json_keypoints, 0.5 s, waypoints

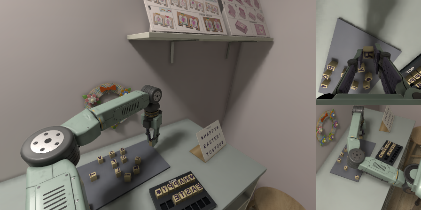R 705 -302 96, 2 -1 -100, -88 -48 -2, 23. Base. Camera 235 -48 532, 78 -48 -41, -52 -85 0
{"arm": {"points": [702.5, -300.6, 216.0, 724.1, -291.2, 96.3, 686.0, -311.9, 95.7]}, "base": [0.0, 0.0, 0.000]}

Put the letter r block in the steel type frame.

{"arm": {"points": [505.7, -248.8, 219.3, 522.2, -249.2, 100.0, 502.3, -249.8, 98.9]}}
